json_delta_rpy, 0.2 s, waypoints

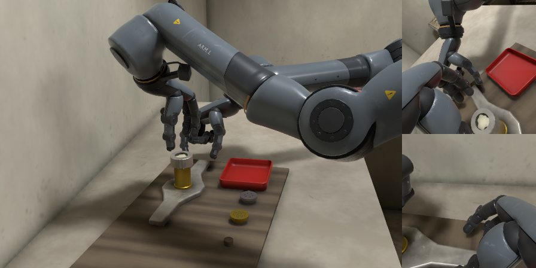R 688 50 853, -8 52 -85, 100 3 -8, 33, tips 17 13 124, 27 80 125, 6 44 75, -13 40 67. L 658 168 934, 0 0 -100, -10 100 0, 64, tips 17 -7 124, 27 -86 125, 6 -88 124, -13 -40 67. Base. Camera 193 833 1230, 50 -80 -34, -85 -52 -4

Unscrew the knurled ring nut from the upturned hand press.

{"right": {"position": {"x": 0.9, "y": 0.7, "z": -0.8}, "rotation": {"roll": 0.3, "pitch": -0.2, "yaw": -0.2}, "thumb": {"thumb_x": 0.1, "thumb_y": -0.2, "thumb_z": 0.0}, "index": {"index_x": 0.6, "index_y": 0.2, "index_z": 0.0}, "middle": {"middle_x": 0.0, "middle_y": 0.0, "middle_z": -0.7}, "ring": {"ring_x": 0.0, "ring_y": 0.7, "ring_z": -0.5}}, "left": {"position": {"x": -0.1, "y": -0.1, "z": 0.1}, "rotation": {"roll": 0.0, "pitch": -0.2, "yaw": 0.2}, "thumb": {"thumb_x": 0.1, "thumb_y": 0.4, "thumb_z": 0.0}, "index": {"index_x": 0.2, "index_y": 0.6, "index_z": 0.0}, "middle": {"middle_x": 0.0, "middle_y": 0.0, "middle_z": -0.3}, "ring": {"ring_x": 0.0, "ring_y": 0.0, "ring_z": -0.7}}, "base": {"forward": 0.2, "left": 0.0, "turn_left": 0.0}}
